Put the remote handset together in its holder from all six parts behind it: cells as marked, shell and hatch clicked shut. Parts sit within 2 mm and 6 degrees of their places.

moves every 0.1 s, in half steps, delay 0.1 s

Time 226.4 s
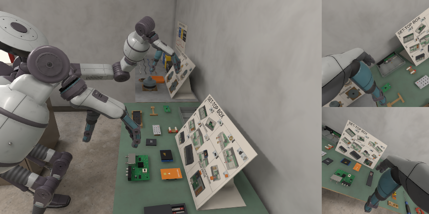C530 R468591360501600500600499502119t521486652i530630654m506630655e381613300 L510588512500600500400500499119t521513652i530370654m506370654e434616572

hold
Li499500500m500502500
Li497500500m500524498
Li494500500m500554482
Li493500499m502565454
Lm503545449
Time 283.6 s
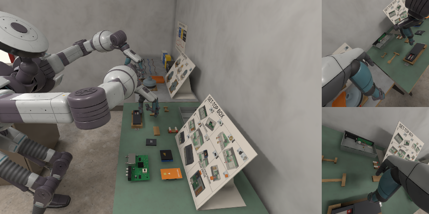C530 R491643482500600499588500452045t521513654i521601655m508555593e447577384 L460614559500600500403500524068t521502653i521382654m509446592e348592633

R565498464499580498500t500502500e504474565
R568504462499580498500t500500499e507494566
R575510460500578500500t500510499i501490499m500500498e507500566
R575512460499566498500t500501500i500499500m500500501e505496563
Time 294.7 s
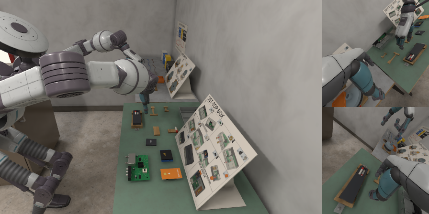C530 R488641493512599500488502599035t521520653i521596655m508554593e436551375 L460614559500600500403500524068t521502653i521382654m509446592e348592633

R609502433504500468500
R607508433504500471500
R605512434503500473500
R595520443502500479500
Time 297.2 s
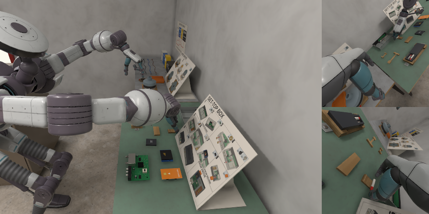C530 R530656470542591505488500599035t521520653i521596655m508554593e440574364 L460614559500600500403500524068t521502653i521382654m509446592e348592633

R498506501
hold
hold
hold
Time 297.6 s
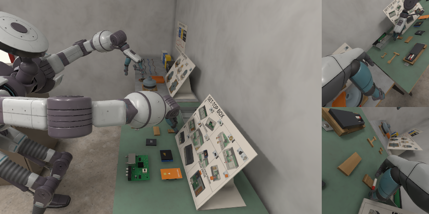C530 R530658470542590506488499599035t521520653i521596655m508554593e440576363 L460614559500600500403500524068t521502653i521382654m509446592e348592633

Rt500502500i500497500
Rt500505500i500494500
Rt500505500
Rt501505500i501493500
Rt500504500i501493500
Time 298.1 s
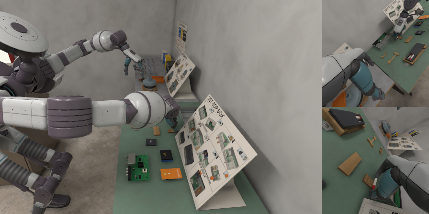C530 R530658470542590506488499599029t521524653i522591655m508554593e440576363 L460614559500600500403500524068t521502653i521382654m509446592e348592633

Rt500504500i501493500
Rt500502499i500497499
Rt500503499i500496499m500500497
Rm500499496
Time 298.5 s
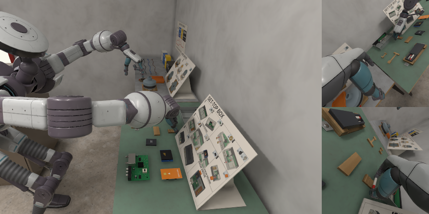C530 R530658470542590506488499599025t521525654i522587655m508554593e440576363 L460614559500600500403500524068t521502653i521382654m509446592e348592633

Rm500500496
Rm500500496
hold
R500498500
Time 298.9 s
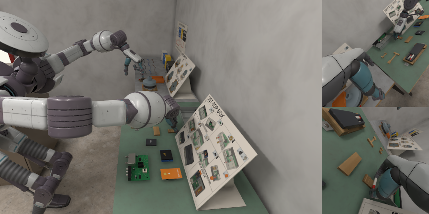C530 R530658470542590506488499599025t521525653i522587655m509554588e440576363 L460614559500600500403500524068t521502653i521382654m509446592e348592633

R500496500
R500492500
R497486500
R496482498
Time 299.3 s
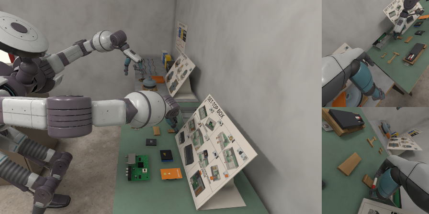C530 R530657470542590506488499599025t521525653i522587655m509554586e440575363 L460614559500600500403500524068t521502653i521382654m509446592e348592633

R494480499
R494482499
R497488500
hold
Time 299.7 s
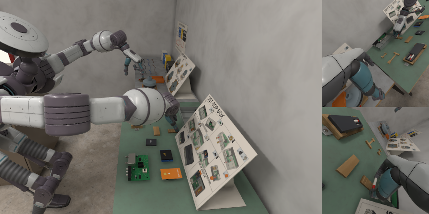C530 R529653470542590506488499599025t521525653i522587655m509554586e439573362 L460614559500600500403500524068t521502653i521382654m509446592e348592633

hold
R493478505501500502500
R482454513501500504500
R453440533497500510500
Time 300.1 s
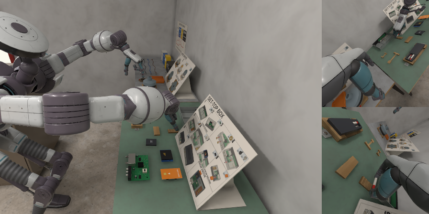C530 R528650470541591507488498599025t521525653i522587655m509554586e439572362 L460614559500600500403500524068t521502653i521382654m509446592e348592633

R422450552495500518500
R401466567494500523500
R395482569495500528500
R393492570495500531500
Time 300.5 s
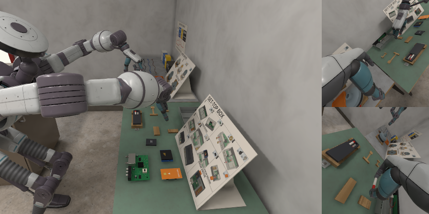C530 R514642479532595505488499599025t521525653i522587655m509554586e437561366 L460614559500600500403500524068t521502653i521382654m509446592e348592633

R393498570495502531500
R392502573495502531500
R394508572495500528500t501504500m500500499
R405512564496500522500
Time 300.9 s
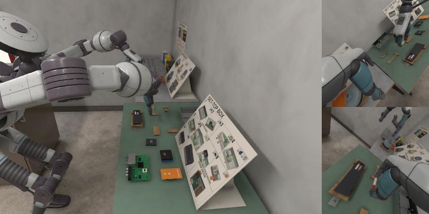C530 R491641493513599500489501599025t521525653i522587655m509554586e437554375 L460614559500600500403500524068t521502653i521382654m509446592e348592633

R421520551499500516500
R444522535500500510500
R463524521
R481514511
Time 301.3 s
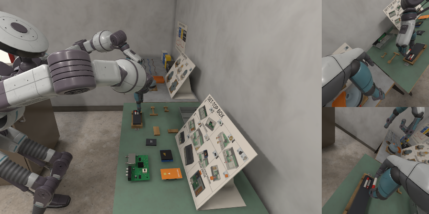C530 R473645504501600498489502599025t522525653i522587655m509554585e438551382 L460614559500600500403500524068t521502653i521382654m509446592e348592633

R493506505
hold
hold
hold
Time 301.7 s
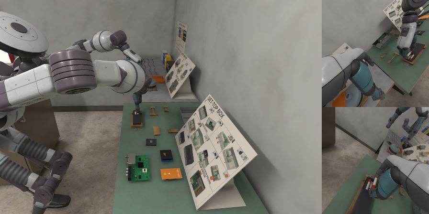C530 R472647505500600498489502599025t522525653i522587655m509554585e439551384 L460614559500600500403500524068t521502653i521382654m509446592e348592633

R503508500501500502500
R506514501
R504518499
R503516500
hold
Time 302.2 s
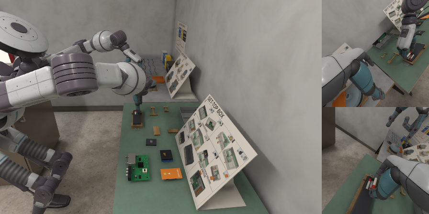C530 R472649505500600498489502599025t522525653i522587655m509554585e440553384 L460614559500600500403500524068t521502653i521382654m509446592e348592633

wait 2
Rt500503499i500498499
Rt500501500i500499500
Rt500499500i500501500
hold
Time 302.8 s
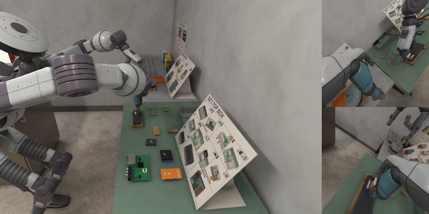C530 R472650505500600498489502599026t522525653i522588655m509554585e440554384 L460614559500600500403500524068t521502653i521382654m509446592e348592633

Rt500499500i500501500
Rt500499500
Rt500497500i499503500
Rt500496500i499504500m500500501
Rt500498500i499504500m500500504
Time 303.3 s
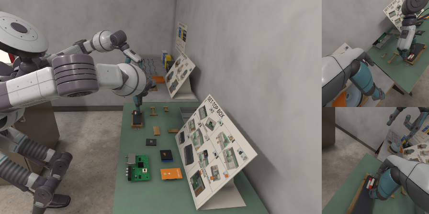C530 R472650505500600498489501599028t521523653i522589655m509554585e440554384 L460614559500600500403500524068t521502653i521382654m509446592e348592633

Rt500501500i500502500m500500505
R500498500m500500505
R500486500t500501500
R500472500i500501500m500500502
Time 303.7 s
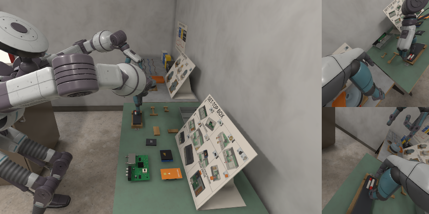C530 R472650505500600498489502599031t522522653i522593655m509554590e440554384 L460614559500600500403500524068t521502653i521382654m509446592e348592633

R500462500t500497500i500503500
R500464500
R500478500
Rm500500501
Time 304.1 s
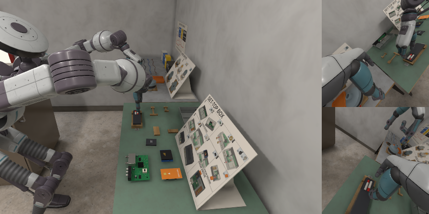C530 R472644505500600499489501599034t521521653i522596655m509554592e438551383 L460614559500600500403500524068t521502653i521382654m509446592e348592633

hold
hold
hold
Rt500499500i500502500
Rt500492501i499510501
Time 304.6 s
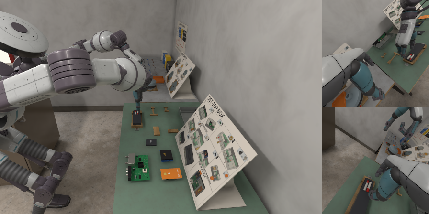C530 R472643505500600498489501599035t521520653i522596655m509554593e438550383 L460614559500600500403500524068t521502653i521382654m509446592e348592633

Rt500480501i499522500
Rt500473499i500527498
Rt500476498i501521497
hold
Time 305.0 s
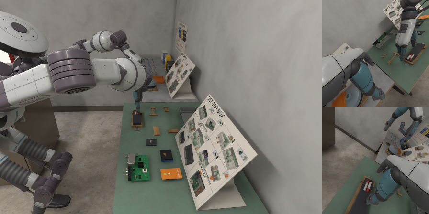C530 R472643505500600498489501599072t521496654i521623654m509554593e438550383 L460614559500600500403500524068t521502653i521382654m509446592e348592633

Rt500493499
hold
hold
R508496477t500509502i500497501
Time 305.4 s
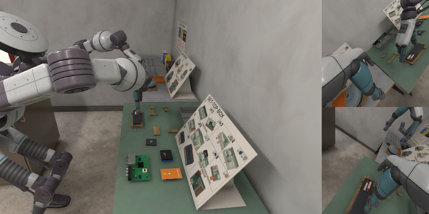C530 R472643505500600498489501599086t521485651i522629653m509554593e438550383 L460614559500600500403500524068t521502653i521382654m509446592e348592633

R519490450501502502500t500512502i500494502
R531490415t500514501i500491501
R537494393501504502500i500490501
R544498381504506502500i499490500
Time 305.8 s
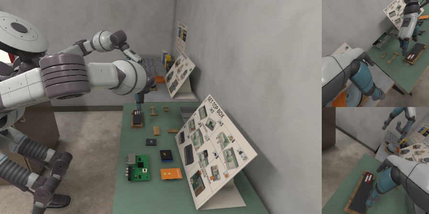C530 R477641493499600499490501599068t521499654i522620655m509554593e436552375 L460614559500600500403500524068t521502653i521382654m509446592e348592633

R544500379502506503500i500490500
R545502376502506503500t500500498i500490500
R546504377501506502500t500505500i500490496e469526424
R544510379501504502500t500508500i501490490e469526431
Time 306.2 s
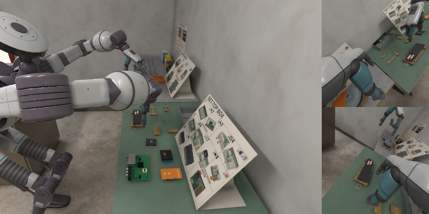C530 R486641469498600502494498600057t522503653i522607655m509554593e431558356 L460614559500600500403500524068t521502653i521382654m509446592e348592633

R542518385501504502500t500509498i500495494
R536532402500504503500t501510492i501497492
R529540423500502503500t502508491i500499498
R519540450t500507501i501492497m500500498
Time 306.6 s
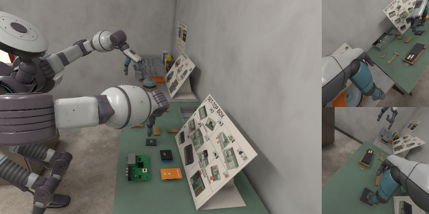C530 R494646447497600503497497600040t523516649i522597644m509554593e426564343 L460614559500600500403500524068t521502653i521382654m509446592e348592633

R512534472t499497504i500499498m500501500
R505520489t500500495i500501498
R500508497t500505495i500499500m500500499
Rt500515494i501489499m500500496
